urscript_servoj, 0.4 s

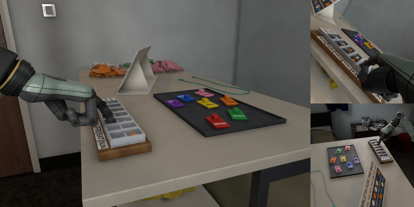R joints 66 4 112 51 -105 -69, 387 -269 27, 19 9 -98, 90 37 21, 0, tips 41 93 113, 37 131 145, 7 48 77, -13 45 71. Torso joints 623. Base. Camera 448 -745 230, 20 94 -29, 98 -22 -3
servoj([1.1451, 0.0618, 1.9529, 0.8978, -1.8371, -1.2013])
rq_move(255)
set_thumb([0.041, 0.093, 0.113])
set_index([0.037, 0.131, 0.145])
set_middle([0.007, 0.048, 0.077])
set_ring([-0.013, 0.045, 0.071])
set_torso([0.623])
set_base([0.000, 0.000, 0.0000])

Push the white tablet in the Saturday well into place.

servoj([1.1552, 0.1248, 1.9423, 0.9088, -1.8779, -1.1664])
set_thumb([0.042, 0.093, 0.114])
set_ring([-0.013, 0.046, 0.070])
set_base([0.000, 0.000, -0.0006])
